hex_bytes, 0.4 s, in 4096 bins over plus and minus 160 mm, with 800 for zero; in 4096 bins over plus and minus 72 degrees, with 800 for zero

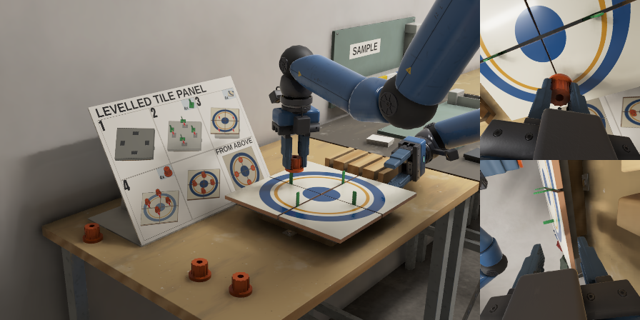R 354 509 1281, -66 18 -73, 13 98 13, 52. L 123 462 1252, 1 100 0, -96 1 -28, 27. Base. Camera 579, 0 34 94, 100 0 0

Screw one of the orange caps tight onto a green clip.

80080080080080080071278980982E800800800FFF800800800
